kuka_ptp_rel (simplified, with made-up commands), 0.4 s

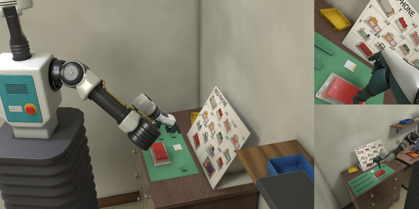R joints -34 51 120 4 -82 101, 272 -479 113, 2 0 -100, 33 -94 0, 72, tips 15 -12 123, 16 105 124, 6 44 74, -10 40 66, -21 39 60. Torso joints 460. Base. Camera -1275 -688 1196, 85 14 -51, 13 -99 -5

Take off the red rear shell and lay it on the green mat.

PTP_REL {A1 -0.64, A2 -1.80, A3 -0.13, A4 -2.24, A5 -1.15, A6 0.19}
GRIP(71.8)
